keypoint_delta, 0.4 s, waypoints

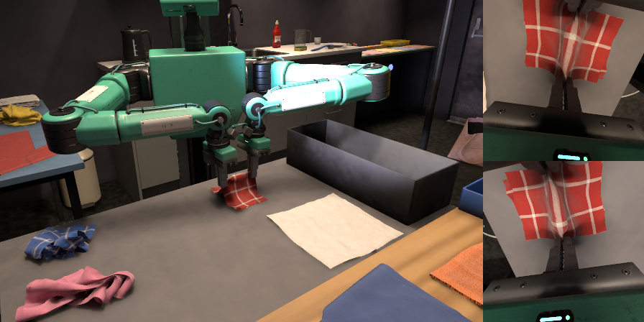R -64 474 939, 4 100 5, 56 2 -83, 3. L 25 473 999, -4 100 -3, -56 0 83, 3. Base. Camera 534, -1 40 92, 100 2 0

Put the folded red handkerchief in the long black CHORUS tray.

R500492499497499505502500497 L500493500497500505502500497 B500500500
